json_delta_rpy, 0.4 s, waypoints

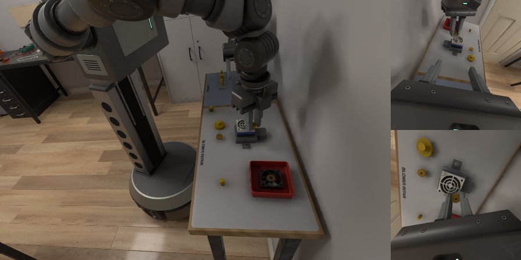R 597 -169 67, 0 0 -100, 61 80 0, 19. L 507 15 115, 30 -79 -53, -94 -35 0, 64. Base. Camera 693 -612 461, -41 63 -66, 89 43 -15

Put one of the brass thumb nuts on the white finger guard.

{"right": {"position": {"x": -0.7, "y": -0.3, "z": -1.2}, "rotation": {"roll": -0.1, "pitch": 0.0, "yaw": -40.7}, "grip": 0.00}, "left": {"position": {"x": 0.0, "y": -0.1, "z": 0.0}, "rotation": {"roll": -0.1, "pitch": 0.0, "yaw": 0.0}}, "base": {"forward": 0.2, "left": 0.0, "turn_left": 0.0}}
